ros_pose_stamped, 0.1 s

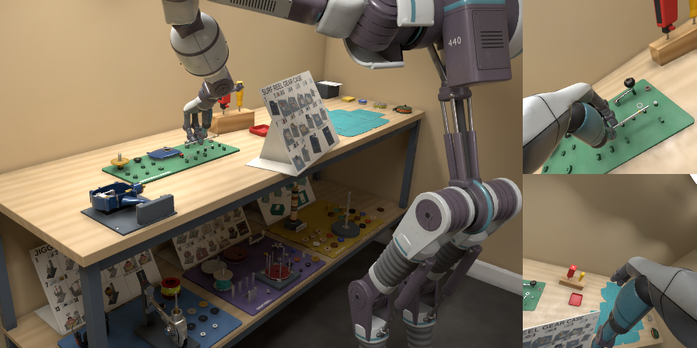R 598 67 567, 0 0 -100, 100 0 0, 119, tips 21 -14 152, 30 130 154, 6 130 155. L 605 468 72, 0 0 -100, -92 -40 0, 0, tips 22 -48 153, 34 -69 154, 9 -68 154. Base. Camera -923 989 584, 83 -42 -37, -44 -90 3
right_pose: {position: {x: 0.5977, y: 0.0673, z: 0.5666}, orientation: {x: -0.708, y: -0.707, z: -0.001, w: 0.000}}
right_gripper: {position: 0.1190}
right_thumb: {thumb_x: 0.0213, thumb_y: -0.0136, thumb_z: 0.1519}
right_index: {index_x: 0.0299, index_y: 0.1296, index_z: 0.1536}
right_middle: {middle_x: 0.0058, middle_y: 0.1303, middle_z: 0.1545}
left_pose: {position: {x: 0.6052, y: 0.4680, z: 0.0725}, orientation: {x: -0.837, y: 0.547, z: -0.001, w: 0.002}}
left_gripper: {position: 0.0002}
left_thumb: {thumb_x: 0.0217, thumb_y: -0.0477, thumb_z: 0.1529}
left_index: {index_x: 0.0338, index_y: -0.0685, index_z: 0.1542}
left_middle: {middle_x: 0.0094, middle_y: -0.0681, middle_z: 0.1545}
base: {forward: 0.0000, left: 0.0000, turn_left: 0.000}

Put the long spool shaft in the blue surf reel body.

right_pose: {position: {x: 0.5972, y: 0.0676, z: 0.5667}, orientation: {x: -0.708, y: -0.707, z: -0.001, w: -0.001}}
right_thumb: {thumb_x: 0.0212, thumb_y: -0.0135, thumb_z: 0.1519}
left_pose: {position: {x: 0.5846, y: 0.5036, z: 0.0768}, orientation: {x: -0.836, y: 0.549, z: -0.002, w: 0.002}}
left_gripper: {position: 0.0000}
left_thumb: {thumb_x: 0.0226, thumb_y: -0.0584, thumb_z: 0.1494}
left_index: {index_x: 0.0329, index_y: -0.0639, index_z: 0.1525}
left_middle: {middle_x: 0.0083, middle_y: -0.0632, middle_z: 0.1520}
base: {forward: -0.0001, left: 0.0000, turn_left: 0.000}
